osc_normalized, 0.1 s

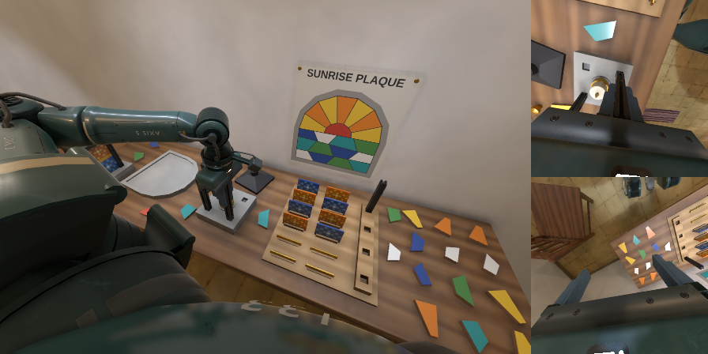R 373 -303 393, 0 0 -100, 0 100 0, 110. L 304 357 117, -1 1 -100, -98 -22 0, 16. Base. Head 39 42. Camera 94 52 520, 57 46 -68, 63 -78 0

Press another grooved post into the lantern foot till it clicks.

[0.000, 0.000, 0.000, 0.000, 0.000, 0.000, -1.00, 0.001, 0.001, -0.021, 0.000, 0.000, 0.000, 1.00, 0.000, 0.000, 0.000, 0.000, 0.000]
